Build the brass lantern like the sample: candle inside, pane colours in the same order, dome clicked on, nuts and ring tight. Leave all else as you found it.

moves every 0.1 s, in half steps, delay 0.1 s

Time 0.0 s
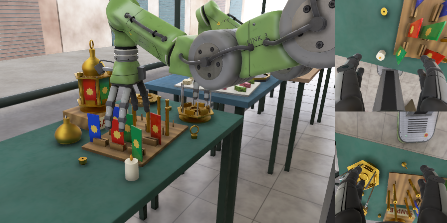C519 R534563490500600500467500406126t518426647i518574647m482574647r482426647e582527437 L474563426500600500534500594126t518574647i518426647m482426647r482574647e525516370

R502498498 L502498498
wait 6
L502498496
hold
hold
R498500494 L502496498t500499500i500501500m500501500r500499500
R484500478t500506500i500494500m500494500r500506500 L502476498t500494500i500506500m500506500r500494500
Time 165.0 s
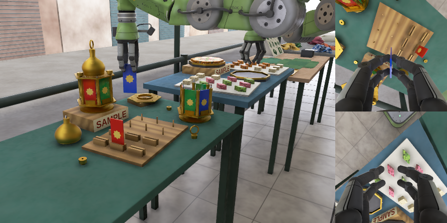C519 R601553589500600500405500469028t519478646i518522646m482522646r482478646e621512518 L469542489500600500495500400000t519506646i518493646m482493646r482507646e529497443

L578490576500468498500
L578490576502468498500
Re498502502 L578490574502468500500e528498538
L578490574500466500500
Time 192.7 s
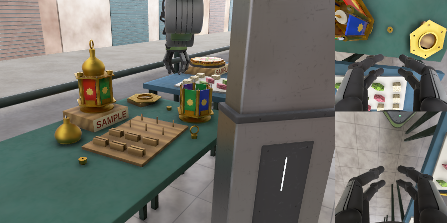C519 R655553563500600500410500543028t519478646i518522646m482522646r482478646e620512498 L506561570501600500413501549033t519525646i518475647m482475647r482525647e510513494

L390514516502488502500
L392514516502488502500
L396522516500488500500
L406536514500488500500
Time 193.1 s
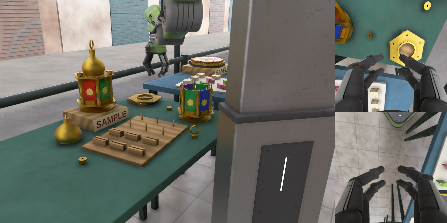C519 R655553563500600500410500543028t519478646i518522646m482522646r482478646e620512498 L483565574500600500409501540033t519525646i518475647m482475647r482525647e501513498

L428552510502488502500
L454562504502490502500
L476562500502494502500
L492554500
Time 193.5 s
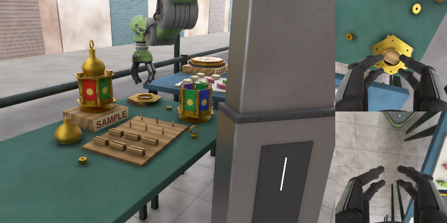C519 R655553563500600500410500543028t519478646i518522646m482522646r482478646e620512498 L469577576501600499406501533033t519525646i518475647m482475647r482525647e494513503

L500542498
L500528498
L500518498
L500510498
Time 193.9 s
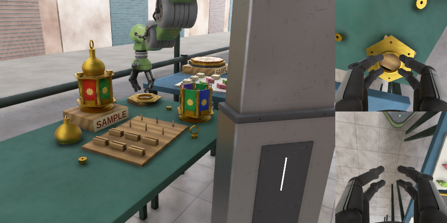C519 R655553563500600500410500543028t519478646i518522646m482522646r482478646e620512498 L469585576500600500406500533033t519525646i518475647m482475647r482525647e493516503

L500504498500498500500
hold
hold
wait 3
L502498498
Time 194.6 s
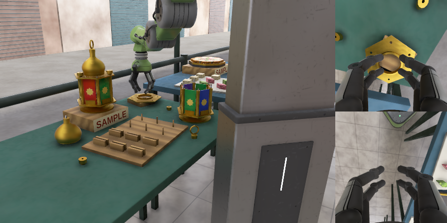C519 R655553563500600500410500543028t519478646i518522646m482522646r482478646e620512498 L469586576500600500405500532033t519525646i518475647m482475647r482525647e493516503

hold
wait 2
Lt500504502i500495501m500496501r500504501
Lt500524504i500476503m500476503r500524503
Lt500551497i500448497m500448497r500552497
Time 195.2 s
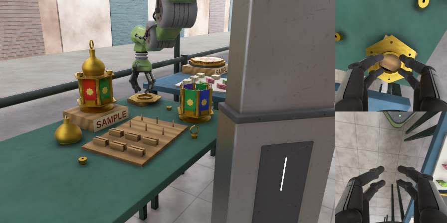C519 R655553563500600500410500543028t519478646i518522646m482522646r482478646e620512498 L469586576500600500405500532035t519526647i518475647m482475647r482525647e493516503

Lt500564483i500434485m500433484r500564485
Lt500551478i500444479m500444478r500556478
Lt500529483
Lt500511491i500487490m500487490
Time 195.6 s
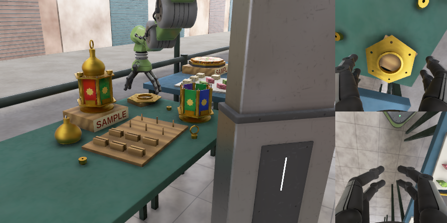C519 R655553563500600500410500543028t519478646i518522646m482522646r482478646e620512498 L469586576500600500405500532126t519590636i518411638m482411638r482587639e493516503

Lt500508493
Lt500505495
Lt500501498
hold
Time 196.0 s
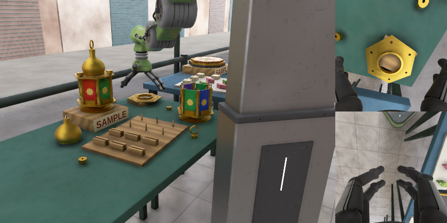C519 R655553563500600500410500543028t519478646i518522646m482522646r482478646e620512498 L469586576500600500405500532126t519601628i518398629m482398629r482602629e493516503

hold
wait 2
L504498506e500510508
L508498514e500506514
L508496514e500496516
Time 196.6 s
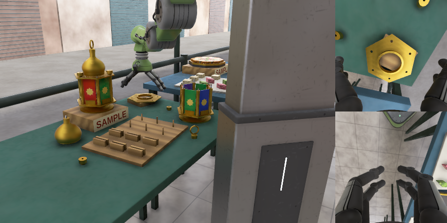C519 R655553563500600500410500543028t519478646i518522646m482522646r482478646e620513498 L469586577500600500405500532126t519600627i518398629m482398629r482602628e493517504

L506496510
L506498504
L504498502
hold
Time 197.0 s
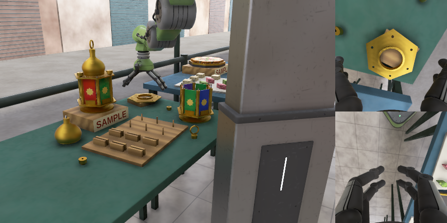C519 R655553563500600500410500543028t519478646i518522646m482522646r482478646e620513498 L471586580500600500405500532126t519600627i518398629m482398629r482602628e494516506

hold
hold
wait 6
L500520498500504500500t500494505i500507504m500507504r500493504
L500540498500506500500t500489510i500513508m500513508r500487508
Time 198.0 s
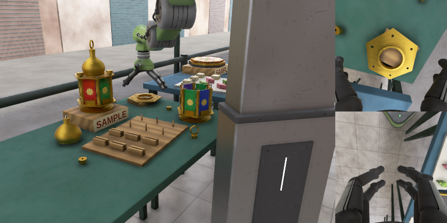C519 R655553563500600500410500543028t519478646i518522646m482522646r482478646e620513498 L471585580500600500405500532126t519600627i518398629m482398629r482602628e494516506

L500548498500506500500t500488510i500513509m500513509r500487509
L498544500t500495504i500504503m500504503r500496503
L500536498t500493503i500510505m500510505r500490505
L500526498502500500500t500498502i500504503m500504503r500495503
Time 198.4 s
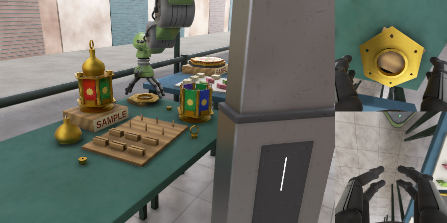C519 R655553563500600500410500543028t519478646i518522646m482522646r482478646e620513498 L471595580500600499407500536126t519589637i518410637m482410637r482590637e493516508

L500518496t500497502i500508504m500508504r500492504
L500510496t500491504i500518507m500518507r500482507
Lt500498501i500500501m500500501r500500501
Lt500496502i500506503m500506503r500496502
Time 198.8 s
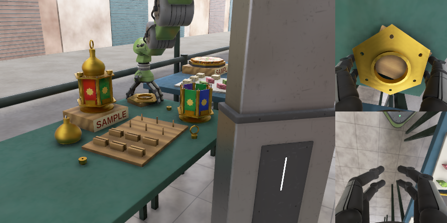C519 R655553563500600500410500543028t519478646i518522646m482522646r482478646e620513498 L471599580500600500407500536126t519584640i518420642m482419642r482581641e493517508

L498500498t500503499i500494497m500494497r500505498
Lm500496498
Li500494497m500494497r500505498
Li500497499m500497499r500502500
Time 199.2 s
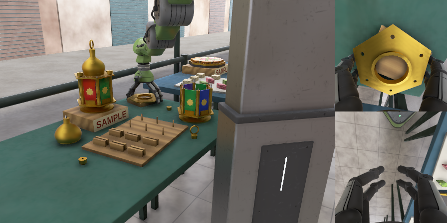C519 R655553563500600500410500543028t519478646i518522646m482522646r482478646e620513498 L471599580500600500407500536126t519584640i518418641m482418641r482584640e493517509

Lt500496503i500501501m500502502r500498502
Lt500495504i500505503m500505503r500493504
Li500505504m500506504r500492505
Lt500501499i500505503m500507504r500493504
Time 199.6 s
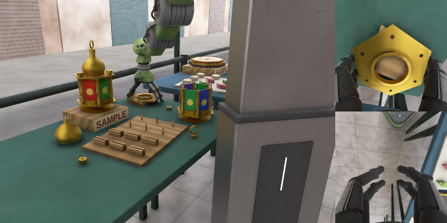C519 R655553563500600500410500543028t519478646i518522646m482522646r482478646e620513498 L471599580500600500407500536126t519581643i518417641m482418642r482582642e493517509

Li500502501m500501500r500499500
Lt500493502i500511504m500512504r500487504
Lt500485506i500522507m500523507r500475508
Lt500480507i500531508m500532508r500466509
Lm500531508
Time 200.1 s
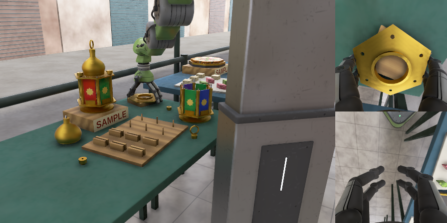C519 R655553563500600500410500543028t519478646i518522646m482522646r482478646e620513498 L471599580500600500407500536126t519578643i518422643m482422643r482579643e493517509

hold
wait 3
L500488498
L500472498
L500448500
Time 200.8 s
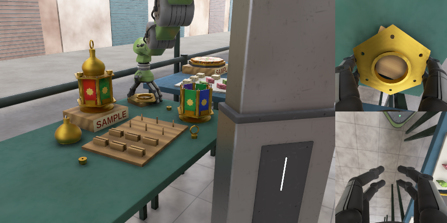C519 R655553564500600500410500543028t519478646i518522646m482522646r482478646e620513498 L471598580500600499407500536126t519578644i518422644m482422643r482579643e493517508

L500428498
L500406498500506500500
L500392498500512500500
L500386498500516500500
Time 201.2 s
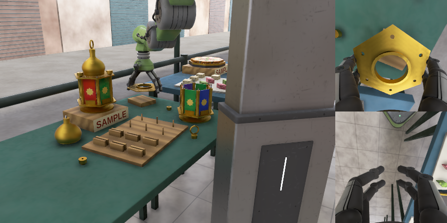C519 R655552563500600500410500543028t519478646i518522646m482522646r482478646e620513498 L471583580500600500408500538126t519578644i518422644m482422643r482579643e494516506

L504390494500518500500
L522400478500520500500
L542418458498522500500
L562450438498522498500
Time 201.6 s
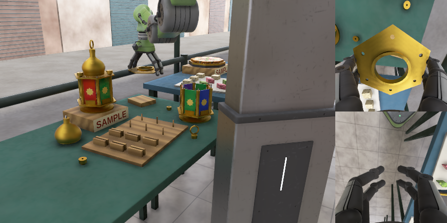C519 R655553564500600500410500543028t519478646i518522646m482522646r482478646e620513498 L474562577500600501414499550126t519578644i518422644m482422643r482579643e495511504

L576476428498522498500
L580494422498522500500
L580496422498522500500t500484505i500529508
L580498422498520500500
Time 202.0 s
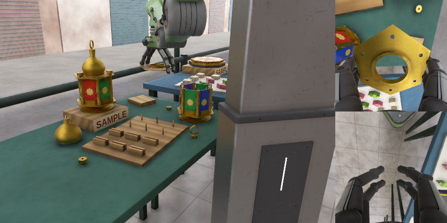C519 R655553563500600500410500543028t519478646i518522646m482522646r482478646e620513498 L489558562500600501423499564126t519578644i518422644m482422643r482579643e503514490

Re500502502 L580500422498520498500e530504424
L580500422498522498500
L580498422498522498500
L578498424498522500500
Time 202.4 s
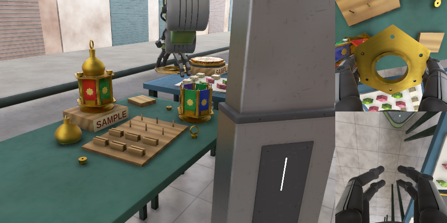C519 R655553563500600500410500543028t519478646i518522646m482522646r482478646e620513499 L506558546500600501433499574126t519578643i518422644m482422643r482579643e509516473

L574498428498520500500
L566500434498516498500
L558500442500510498500
L546508454500506498500
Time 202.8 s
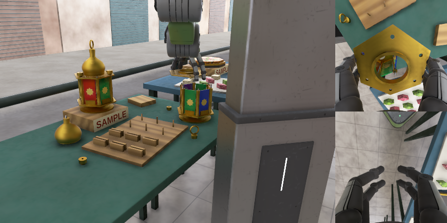C519 R655553563500600500410500543028t519478646i518522646m482522646r482478646e620513499 L521558532500600501443499582126t519578643i518422644m482422643r482579643e511517460

L532518466
L518522480
L506520492
L500514496
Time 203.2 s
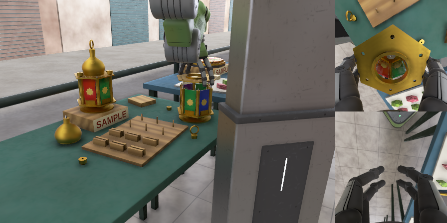C519 R655553563500600500410500543028t519478646i518522646m482522646r482478646e620513499 L528562527500600501445500583126t519578643i518422644m482422643r482579643e511520454

L498508498
L500502498
hold
hold
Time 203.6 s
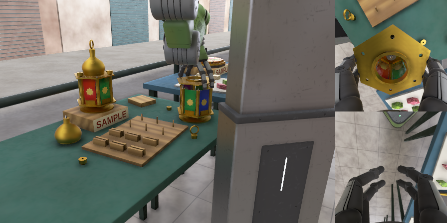C519 R655553563500600500410500543028t519478646i518522646m482522646r482478646e620513499 L528564527500600500445500583126t519578643i518422644m482422643r482579643e511522453

hold
L498496498t500485505m500531508
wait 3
L500498498
L500502500
L500504500
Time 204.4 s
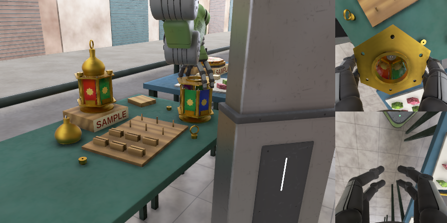C519 R655553563500600500410500543028t519478646i518522646m482522646r482478646e620513499 L528564527500600500445500583126t519578643i518423644m482423644r482579643e511522454

L500506500
L500508498
L500512498
L498514496
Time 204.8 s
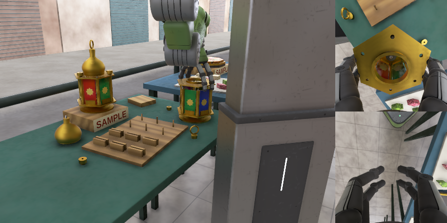C519 R655553563500600500410500543028t519478646i518522646m482522646r482478646e620513499 L528566527500600501445500583126t519578643i518423644m482423644r482579643e511523454

L498512496
hold
L498506496
L498508496
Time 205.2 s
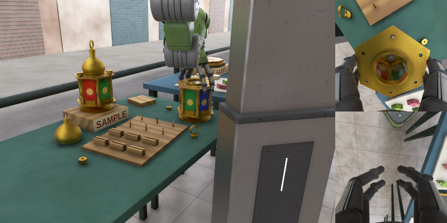C519 R655553563500600500410500543028t519478646i518522646m482522646r482478646e620513499 L528568527500600502445498583126t519579643i518423644m482423644r482579643e511524453

hold
hold
Lt500486505r500467509
L498496498498498500500
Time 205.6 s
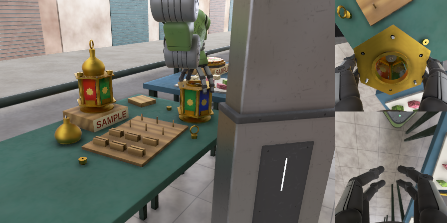C519 R655553564500600500410500543028t519478646i518522646m482522646r482478646e620513499 L528569527500600501445500584126t519579643i518423644m482423644r482579643e511524453

hold
L498496496
hold
L498500498
L498504498
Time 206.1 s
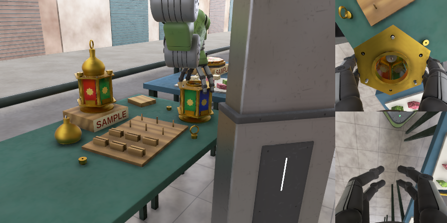C519 R655553563500600500410500543028t519478646i518522646m482522646r482478646e620513499 L528569527500600500444500583126t519579643i518423644m482423644r482579643e511524454

L498506498
L498506496
L498506496
hold
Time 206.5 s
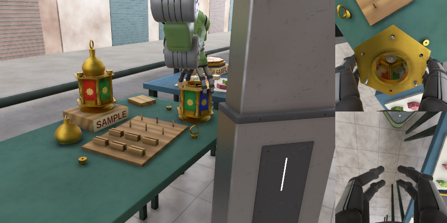C519 R655553563500600500410500543028t519478646i518522646m482522646r482478646e620513499 L528570527500600501444499583126t519579643i518423644m482423644r482579643e511524453

L498506498
hold
Lt500486505i500527507m500529508r500468509
L498508496t500494503i500513505m500514505r500485506
Lt500501500i500500501m500500501r500500501
L498506496i500499500m500499500r500501500
L498504496t500501499i500499499m500499499r500500499
Lt500501499i500499499m500499499r500500499
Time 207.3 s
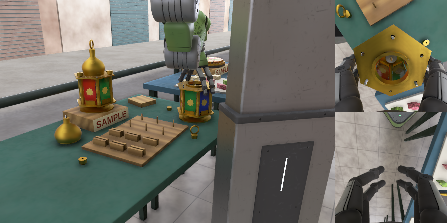C519 R655553563500600500410500543028t519478646i518522646m482522646r482478646e620513499 L528570527500600501444499583126t519582642i518420643m482420643r482583642e511525453

L498500498t500502498i500498498m500498498r500501498
L498496498t500510492i500490492m500489492r500509493
L500494498t500509494i500490493r500510493
L500482496t500506496i500492495m500492495r500507496
